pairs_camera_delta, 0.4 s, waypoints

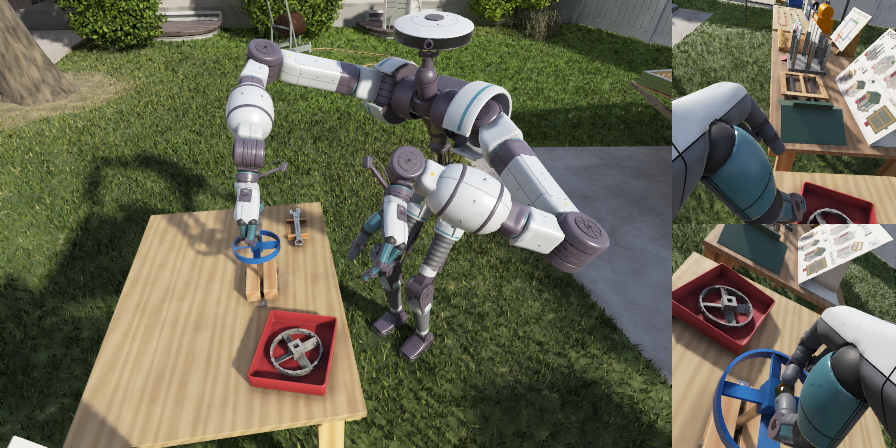R -238 47 1163, -1 81 59, -10 59 -80, 4, tips 25 40 132, 27 73 136, 9 55 80. L 57 90 909, -60 75 27, -37 -56 74, 34, tips 22 -21 153, 21 -95 154, 9 -54 93. Base. Camera 1786, 1 -81 -59

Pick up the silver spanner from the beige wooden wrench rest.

R: position x=+0 y=-1 z=+2 rotation rx=-0.3 ry=+22.2 rz=+16.5 grip=-4 thumb thumb_x=+0 thumb_y=+7 thumb_z=-3 index index_x=+2 index_y=-9 index_z=-5 middle middle_x=+0 middle_y=+1 middle_z=-1 | L: position x=+0 y=+0 z=+0 grip=+1 thumb thumb_x=+0 thumb_y=+0 thumb_z=+0 index index_x=+0 index_y=+0 index_z=+0 middle middle_x=+0 middle_y=+0 middle_z=+0 | base forward=+0 left=+0 turn_left=+0.0
